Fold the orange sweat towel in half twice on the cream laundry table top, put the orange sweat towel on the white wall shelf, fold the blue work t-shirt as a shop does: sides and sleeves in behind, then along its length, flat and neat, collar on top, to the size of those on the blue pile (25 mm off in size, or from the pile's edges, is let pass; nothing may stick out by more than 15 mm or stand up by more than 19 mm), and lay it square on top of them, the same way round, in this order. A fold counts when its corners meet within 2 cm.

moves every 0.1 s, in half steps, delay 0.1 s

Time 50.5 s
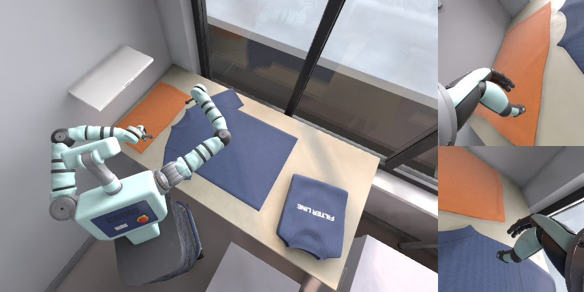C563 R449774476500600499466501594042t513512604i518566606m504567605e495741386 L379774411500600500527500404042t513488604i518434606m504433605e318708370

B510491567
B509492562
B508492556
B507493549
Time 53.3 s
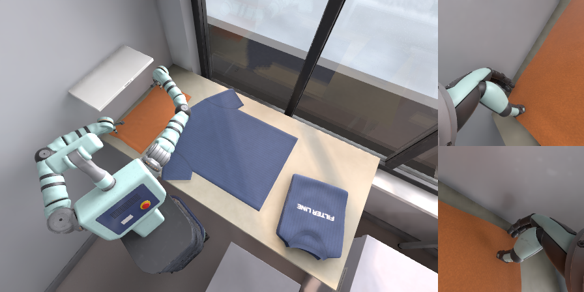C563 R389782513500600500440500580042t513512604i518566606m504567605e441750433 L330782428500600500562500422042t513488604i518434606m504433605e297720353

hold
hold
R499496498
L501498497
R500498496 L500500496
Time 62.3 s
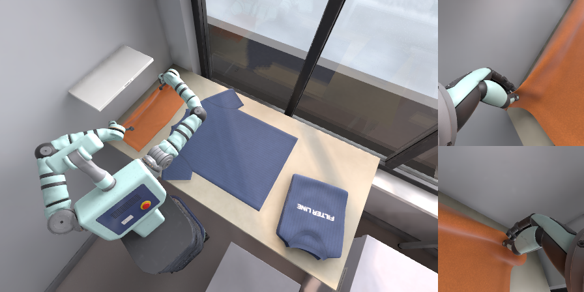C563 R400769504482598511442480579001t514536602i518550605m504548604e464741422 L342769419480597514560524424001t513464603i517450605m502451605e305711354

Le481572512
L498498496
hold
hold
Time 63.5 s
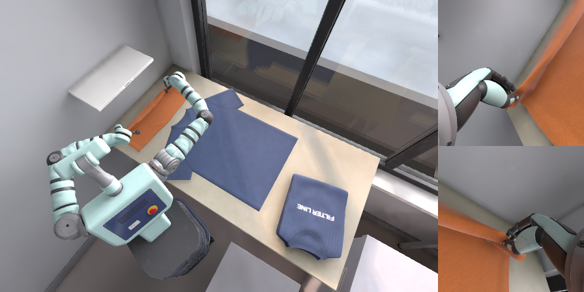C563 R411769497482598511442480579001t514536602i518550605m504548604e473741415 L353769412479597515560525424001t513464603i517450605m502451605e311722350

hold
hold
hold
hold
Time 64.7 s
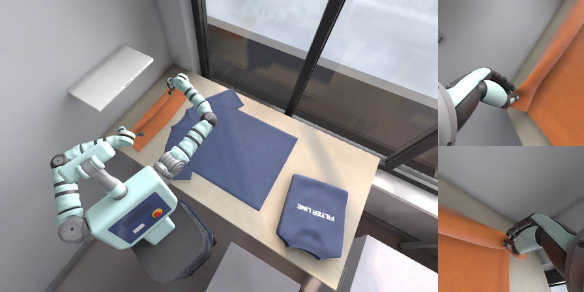C563 R414769495482598511442480579001t514536602i518550605m504548604e478741412 L356769410480597515560524424001t513464603i517450605m502451605e316723346

hold
hold
Le496540504
Le493580508
R500496496 Le497598508
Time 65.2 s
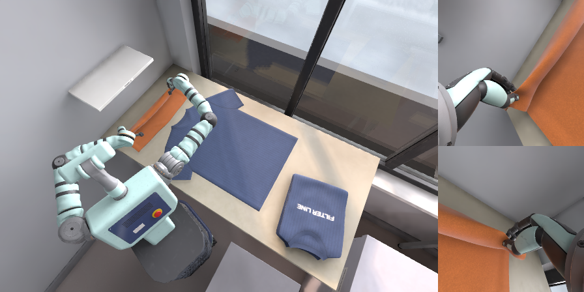C563 R414769495482598511442480579001t514536602i518550605m504548604e478741412 L356769410480597515560524424001t513464603i517450605m502451605e315726346

Le507602505
L501498497e518598500
R505498493501500502500 L505500493502500504500e520564499
R512500487503500505500 L510502488504500507500e512520501
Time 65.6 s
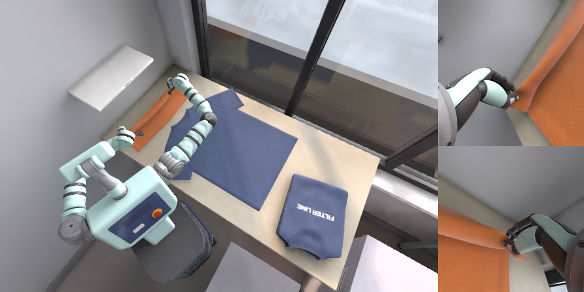C563 R414770495481598511442480579001t514536602i518550605m504548604e479741412 L356769410480597514560524424001t513464603i517450605m502451605e317748347

R515502486505500506500 L515504486506500508500e506492504
R516504488506500508500 L518504487506500508500e507484505
R514506488506500508500 L518506487506500508500e510484506
R514508488504500509500 L516508488504500509500e512482505
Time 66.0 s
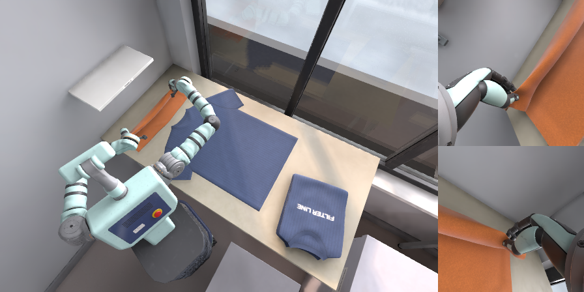C563 R417771493476596515444474578001t514536602i518550605m504548605e482744409 L359771408474595518559530425001t513464603i517450605m502451605e318746348

R513510487504500509500 L515508486504500509500e513482504
R513510487506500508500 L515510486506500508500i499528485e513484504
R514512488506500508500 L514512488506500508500e516488505
R513514491506500508500 L513514489505500511500e518490505
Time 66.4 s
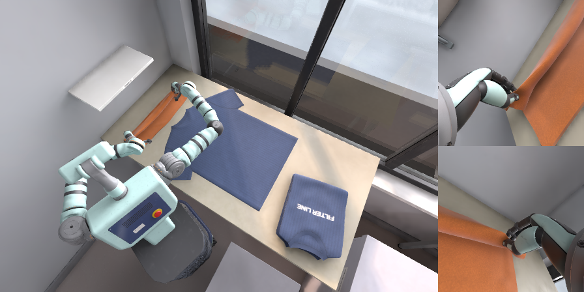C563 R420774491470593519446467577001t514536602i518550605m504549605e486750405 L363774406468592522556538426001t514464603i517449606m502451605e321741349

R509516491506498508500 L511516490504500509500
R509516491504498509500 L511516490506500508500e515514504
R507516492504500509500 L510516493505500506500e515520504
R506516495505502506500 L508516494504500507500m502514493e513516503
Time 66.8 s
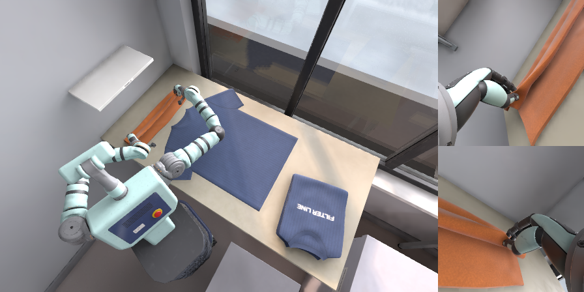C563 R422778490464591522447460575001t514536602i518550606m504549605e488758402 L365778405462589526553544428001t514464603i518449606m502451605e324740350

R504508496504500504500 L505510493
R502500495
hold
hold
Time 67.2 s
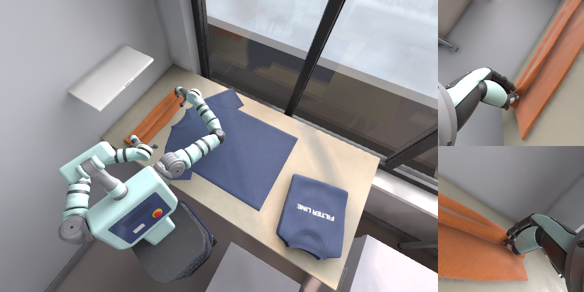C563 R423780490461589524449457574001t514536602i518550606m504549605e489762400 L366780405459587527552547429001t514464603i518449606m503451605e326741351

hold
R500496496497500495500t504531481 L500496496498500496500i498528486
R502496495496502491500t502522489i498480491m500491496 L502496495496500491500t503477488i499521491m501510495e495498498
R502496495495502489500t499503498i499493497m499499499 L501496493494500487500t500496498i499508497m501502498e493492499
R501496493493500490500t498493501i499500499m499502500 L503496492494500487500t499506501i500501499m500499500
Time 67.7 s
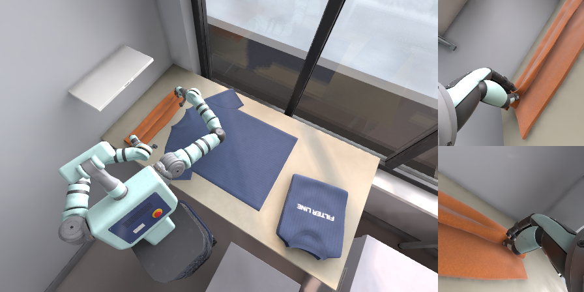C563 R423781490464591523448460575001t515536603i519550606m504549605e489760400 L366780405462589526554544428001t514464603i517450606m503451605e326741351

R501496493493500490500t498487502i499505500m499506500 L501498493492500488500t499512502i501495500m500494500e493496499
R502494495495500489500t498490502i499503500m500504500 L501496493493500490500t499509501i501498500m500498500
R502494495494500487500t499489501i499507500m500506500 L503496492495500489500t499511501i501493500m500494500e492492497
R501494493495500489500t500497500i500502500m500502500 L504496494494500487500t500503500i500499500m500499500
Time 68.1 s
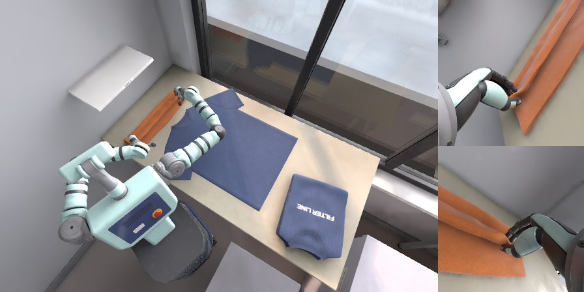C563 R423781489472594518445469577015t512525604i518553605m503554605e489755402 L366781404470593521557535426014t513474605i518447606m503447605e324739350

R503494492495500489500t501496500i500505500m500505500 L502494495492500488500t500505500i500495500m500494500e492492497
R503494492495500489500t501499500i500502500m500502500 L501496493492500488500t500501500i500499500m500498500
R502494495495500489500t500496500i500505500m500505500 L501496493493500490500t500505500i500494500m500494500e492492497
R502494495495500489500t500498500i500502500m500502500 L502494495495500489500t500501500i500498500m500499500
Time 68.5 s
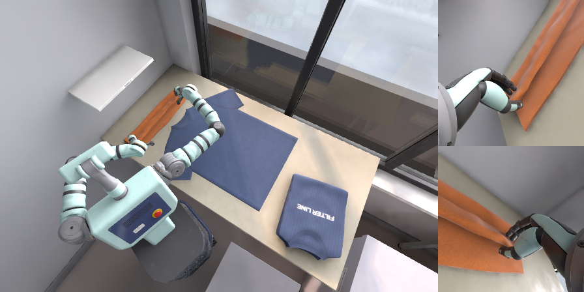C563 R424781488481597513442478579025t513520605i517558605m503558605e488748404 L367781403480597515560524424024t512479605i518443606m503442605e321735349

R503494492493500490500t500495500i500505500m500505500 L502494495494500487500t500505500i500494500m500494500
R501492493493500490500t500498500i500502500m500502500 L501494493492500488500t500501500i500499500m500499500
R501492493494500487500t500495500i500505500m500505500 L501494493492500488500t500506500i500494500m500494500
R501494493494500487500t500498500i500502500m500502500 L504494494494500487500t500502500i500499500m500499500
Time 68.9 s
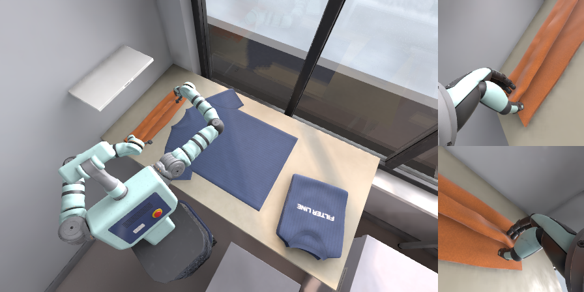C563 R425780487488599509441485579033t513517605i517562605m503562605e487744405 L368780402487599510562516423032t512483605i518438606m503438605e320736349

R501494493495500489500t500494500i500505500m500505500 L502494495495500489500t500506500i500494500m500494500
R503492492496500491500m500504500 L502494495493500490500t500505500
R504492494497500495500
L500496496499500498500
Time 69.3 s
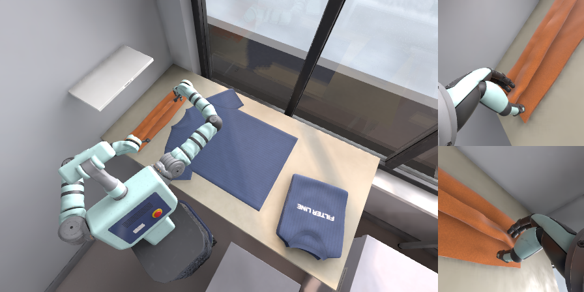C563 R425780486496600505440494580043t512512605i517567605m503567605e485739407 L369780401496600505563506422042t512488605i518433606m503433606e318737348

R500496496i500501500
hold
hold
R494490496499500498500t500506500i500495500m500495500 L499492507500504500500t501494500i500505500m500505500
R485486496t500512500i500489500m500489500 L497488517500510500500t501488500i500511500m500511500
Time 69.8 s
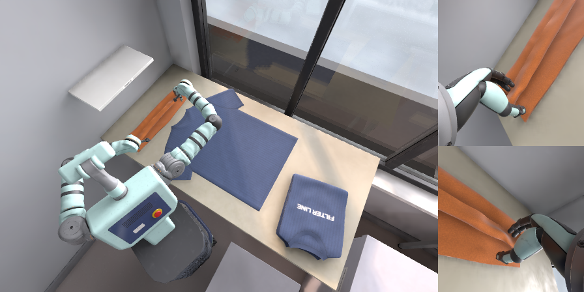C563 R425780486497600504440495580046t512510605i518568605m503568605e484738407 L369779401496600504562505422045t512490605i518432606m503432606e317737348

R480484496497500499500t500512500i500488500m500488500 L495486522500514500500t500487500i500512500m500512500
R479484495t500511500i500488500m500488500 L494486523499516498500t500488500i500513500m500513500
R479484495497500499500t500511500i500489500m500489500e483476511 L495488522499516498500t500489500i500507500m500511500
R479486495t500504500i500494500m500495500e483480511 L495488522500516500500t500496500i500507500m500506500
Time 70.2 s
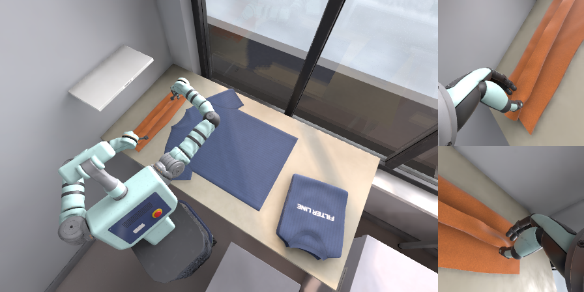C563 R421777486498600503440497580021t512522605i518556606m503556605e482735409 L368777406497600503555504416020t513477605i518445606m503444606e317740348

R479486495499500498500t500504500i500496500m500496500e482490513 L495488525500518500500t500499499i500503499m500501499
R479490493497500499500t500503499i500497499m500498499e483504515 L495490525500518500500t500493498i499507498m500503499
R476492492497500499500t501511496i500492497m500496498e487516513 L494494523499518498500t500497500i500502500m500501500
R474494493t500502499i500498499m500499499e484522517 L495496521499518498500t500495498i500504499m500502499
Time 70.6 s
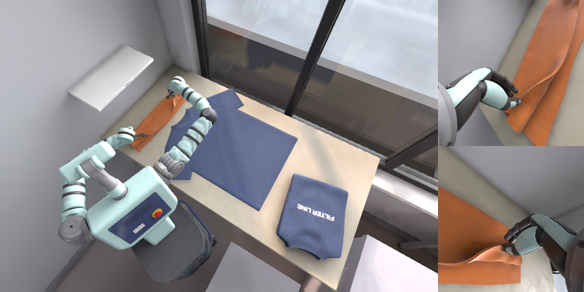C563 R416776486500600500440499580008t513529605i518549605m503549605e478731411 L367776412498600502543503410007t513471604i518452605m503451605e316743348

R472496494t501507498i500496499m500498500 L493496521499518498500t501488496i500508497m500505498
R470498493t501511496i499493497m500496499 L492498520500518500500t500502500i500498500m500500501
R470500490t502515494i499490496m501495498 L494498519500518500500t500505502m500499501
R473502491t500494502i500504501m500502501 L493500517499518498500
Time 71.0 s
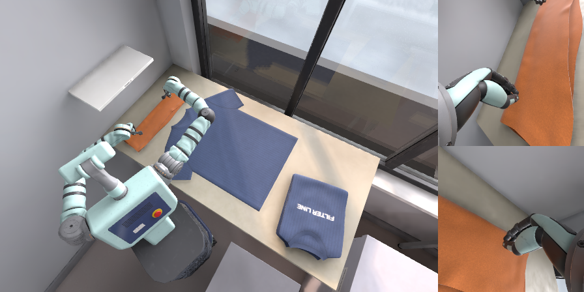C563 R410776485500600500440500580000t513536602i517544604m503546604e476734414 L365776418499600501530501405000t513464603i518455604m503454604e316746347

R479502493m500504502 L493502517501518497500m500499500
R483504493 L494502514502516499500
R489508492t500497501 L496502513500516500500
R495510494 L498506510499514498500
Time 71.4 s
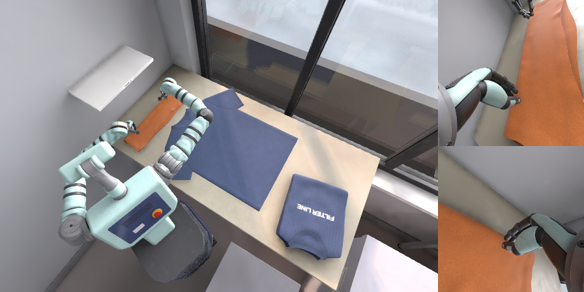C563 R404778484500600500440500580004t513531604i517548605m504548605e473738416 L364777422500600501516501401005t513470605i518452605m503452605e315748347

R497516495 L501516506
R500516496 L503526505500502500500
R509508491 L510518497
R519500484 L518504487
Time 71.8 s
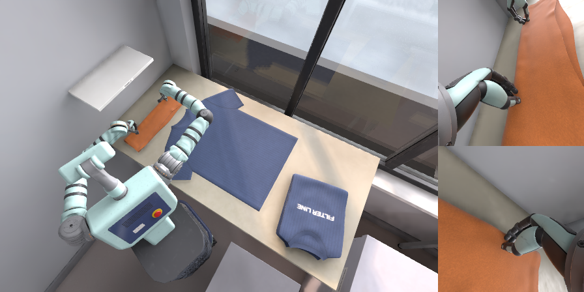C563 R403781484500600500440500580005t513530604i517548605m504548605e473739416 L364781425500600500510500401006t513470605i518452605m503452605e316750347

R524496481 L522496482
R525496483 L522496482
R525496483 L521496483
R525496483 L521498483
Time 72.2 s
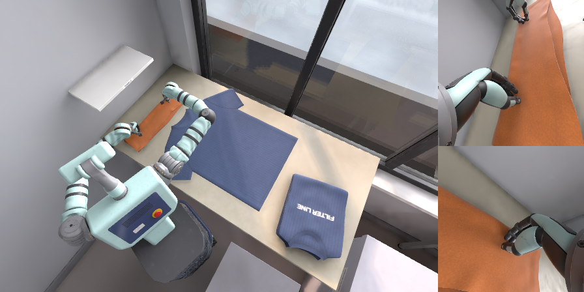C563 R408782481500600500440500580005t513530604i517548605m504548605e477733413 L368782422500600500510500401006t513470605i518452605m503452605e317751347

R527494482500502500500e510470484 L522496482
R524496481500500500500e509480487 L522496482
R521498479 L522498482
R522496478 L521498485
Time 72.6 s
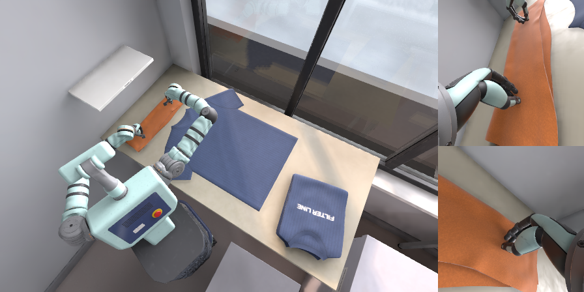C563 R413782478500600500440500580005t513530604i517548605m504548605e481728408 L374782418500600500510500401006t513470605i518452605m503452605e319751348

R525496479 L521498485
R526496480 L522496482
R524496481 L522496482
R521496480 L521496483
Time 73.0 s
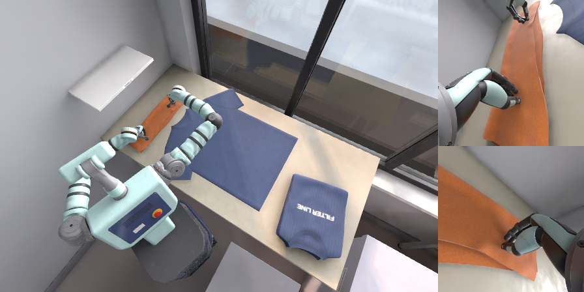C563 R418782475500600500440500580005t513530604i517548605m504548605e486735405 L378782416500600500511500401006t513470605i518451605m503452605e321751348

R520496481 L521496483
R522496482 L521498483
R522498482 L523498484
R521494485 L521494485
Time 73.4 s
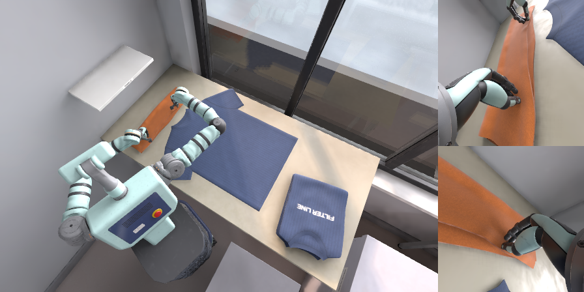C563 R423782471500600500440500580005t513530604i517548605m504548605e490740401 L383782413500600500511500401006t513470605i518451605m503452605e323751349

R519482488 L516482488
R513468491 L509470491
R512462492 L507462492
R510464493 L507464492
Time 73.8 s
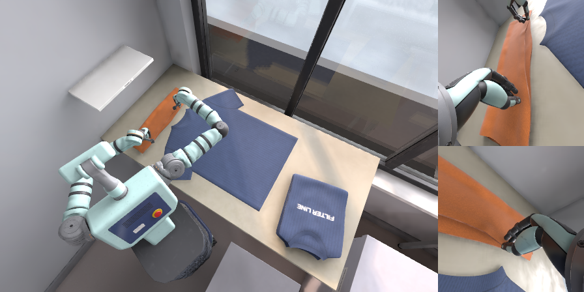C563 R427779469500600500440500580005t513530604i517548605m504548605e493743399 L386779411500600500511500401006t513470605i518451605m503452605e325748350

R506478495 L504476494
hold
R499496498
hold
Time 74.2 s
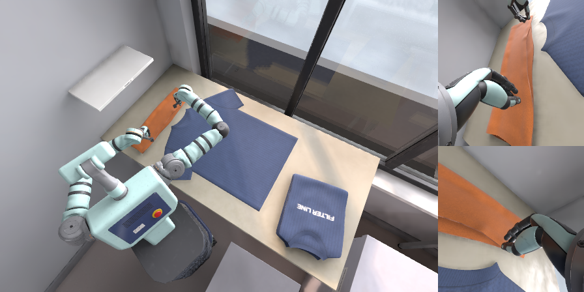C563 R428775469500600500440500580005t513530604i517548605m504548605e493742398 L387774410500600500510500401006t513470605i518451605m503452605e326746350

R500494500
R504496512500504500500
R506498526500506500500
R508498534500506500500
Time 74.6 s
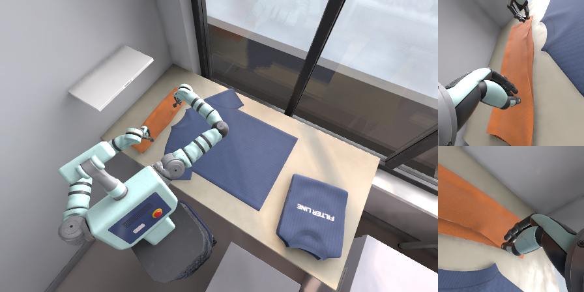C563 R429774470500600500441500581005t513530604i517548605m504548605e493741399 L387774410500600500511500401006t513470605i518451605m503452605e326746350

R508498534502508499500
R507500532502508499500
R509502531502508499500
R507504528502508499500
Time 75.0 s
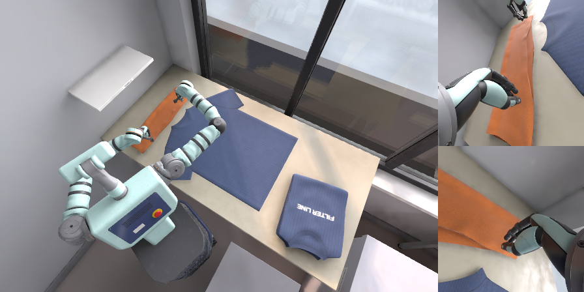C563 R430775479500600499445501584005t513530604i517548605m504548605e489738402 L387774410500600500511500401006t513470605i518451605m503452605e326746350

R505506524500508500500
R505510520500506500500
R504514516
R504518512
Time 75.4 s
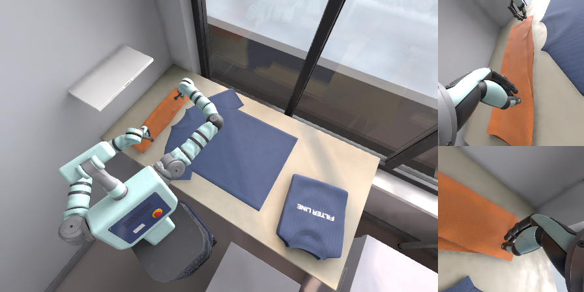C563 R431778485500600499450501587005t513530604i517548605m504548605e486734405 L387774410500600500511500401006t513470605i518451605m503452605e326746350

R504520507
R503512501
hold
hold
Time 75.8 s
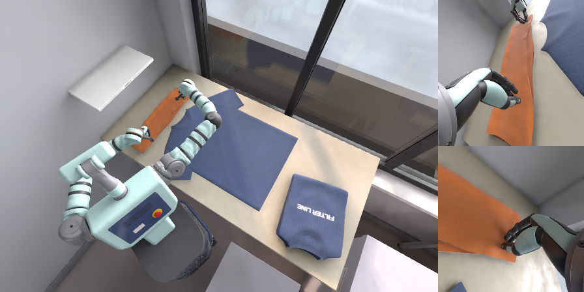C563 R432782488500600499450501587005t513530604i517548605m504548605e484733406 L387774410500600500511500401006t513470605i518451605m503452605e326746350

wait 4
R501496493
hold
R501496493
hold
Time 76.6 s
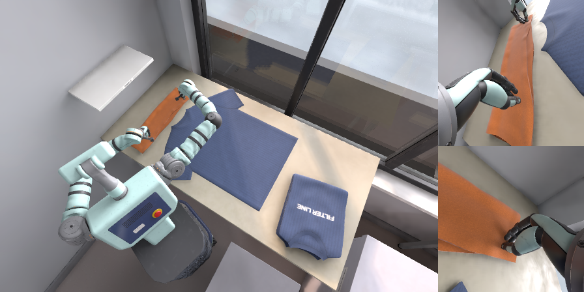C563 R432783488500600499450501587005t513530604i517548605m504548605e485733406 L387774410500600500510500401006t513470605i518451605m503452605e326746350

Rt500500501
hold
R502498495
hold
Ri500500501
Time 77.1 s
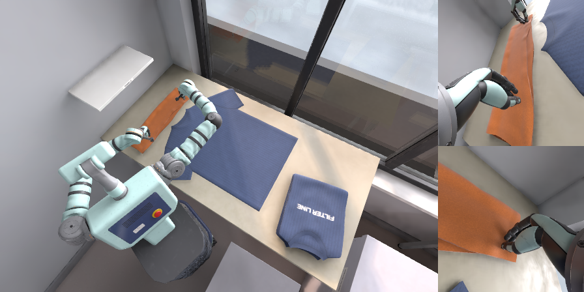C563 R432783487500600499450501587004t513531605i517548605m504548605e485734406 L387774410500600500511500401006t513470605i518451605m503452605e326746350

R500498496
R499498498t499500500
R499498503t499499499i501501500e488486508
R498498505e485480510
R498496505t500500499m500501500
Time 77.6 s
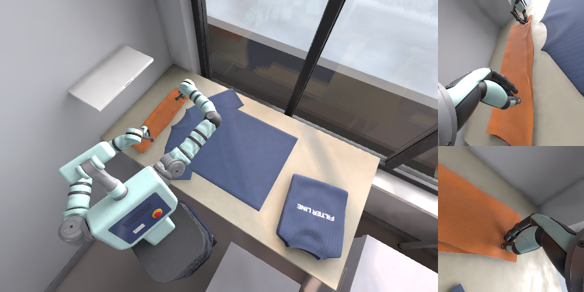C563 R432783489500600499450501587005t512530604i518547605m504548605e483731407 L387774410500600500510500401006t513470605i518451605m503452605e326746350

R500496504
R500498504
R500496504
R499496503i500502501
